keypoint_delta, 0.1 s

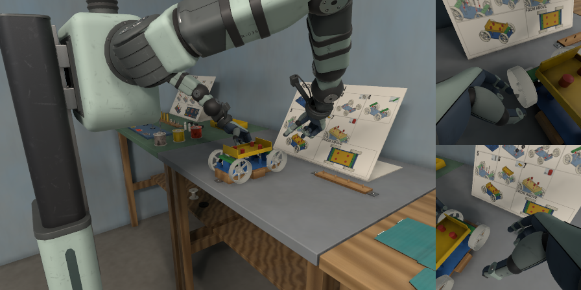R 217 221 820, -57 72 39, 75 26 60, 48, tips 12 -2 105, 12 80 105, 5 37 62, -9 34 55. L 86 323 1027, 14 72 -68, -85 -26 -45, 18, tips 13 -18 105, 13 -61 105, 5 -37 62, -9 -34 56. Base. Camera 374, -1 28 96, 100 4 0

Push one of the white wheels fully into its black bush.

R500500500504501503497499497t500500500i500500500m500500500r500500500 L502501498496498499504501503t500500500i500500500m500500501r500500501 B500500500
